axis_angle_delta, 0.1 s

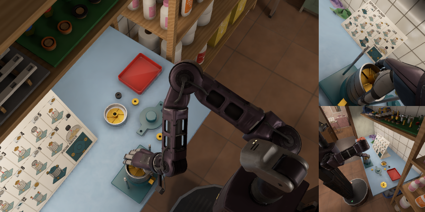R 383 66 110, 7 2 -100, 97 22 7, 81, tips 14 -3 105, 18 96 100, 3 94 103, -11 91 102, -23 88 86. Base. Camera 160 277 1305, 24 -33 -91, -81 -59 1

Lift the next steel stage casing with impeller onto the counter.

position: 0.1 0.0 0.9; rotation: 0.70 -0.72 0.01 0.7; gripper: 7.0; thumb: -0.1 3.3 0.0; index: -0.1 -1.9 0.5; middle: 0.1 -1.3 0.2; ring: 0.2 -0.7 0.2; little: 0.0 0.0 0.0
base: 0.0 0.0 0.0
